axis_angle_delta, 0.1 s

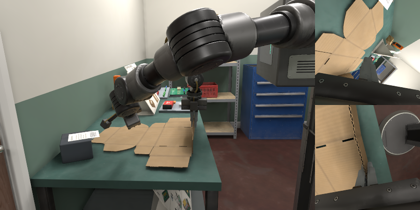R 407 -36 52, 0 1 -100, -100 -3 0, 3. L 631 179 142, 26 -82 -51, 49 -34 80, 0. Base. Camera 329 951 396, 24 -94 -24, -97 -23 -4

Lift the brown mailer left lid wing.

right position: -0.1 -0.4 3.7; rotation: 1.00 0.05 0.00 5.8; gripper: 0.0
left position: 1.3 1.5 -0.4; rotation: -0.23 -0.84 -0.49 9.5
